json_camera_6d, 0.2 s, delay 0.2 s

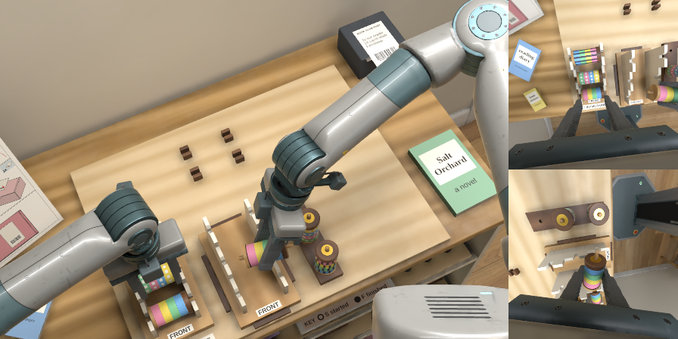R 17 152 1218, -21 65 73, 15 76 -63, 40. L -166 198 1163, 5 49 87, 90 -39 17, 54. Base. Camera 1279, -5 -49 -87
{"right": {"position": [0.017, 0.152, 1.218], "rotation": [0.965, 0.025, 0.260, 0.151, 0.760, -0.632], "gripper": 0.040}, "left": {"position": [-0.166, 0.198, 1.163], "rotation": [-0.423, -0.775, 0.469, 0.904, -0.393, 0.167], "gripper": 0.054}, "base": [0.000, 0.000, 0.000]}

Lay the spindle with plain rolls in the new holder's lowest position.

{"right": {"position": [0.006, 0.197, 1.232], "rotation": [0.861, -0.169, 0.480, 0.414, 0.780, -0.469], "gripper": 0.035}, "left": {"position": [-0.166, 0.198, 1.164], "rotation": [-0.423, -0.776, 0.469, 0.905, -0.392, 0.168], "gripper": 0.054}, "base": [0.000, 0.000, 0.000]}
